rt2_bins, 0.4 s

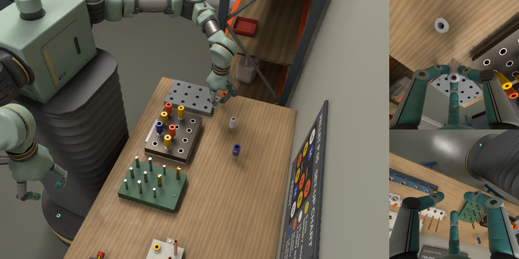R 280 -352 280, 0 0 -100, 0 100 0, 45, tips 0 -31 146, 26 15 146, -26 15 146. L 517 270 120, 0 0 -100, -7 -100 0, 18, tips 0 16 146, 16 -9 146, -15 -9 147. Base. Camera 759 -586 1041, -22 58 -78, 91 41 5

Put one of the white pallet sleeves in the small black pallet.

0 128 128 128 128 128 128 175 128 128 128 128 128 128 128 128 128 95 85 135 128 127 117 249 128 128 128 128 128 128 128 128 128 128 128 128
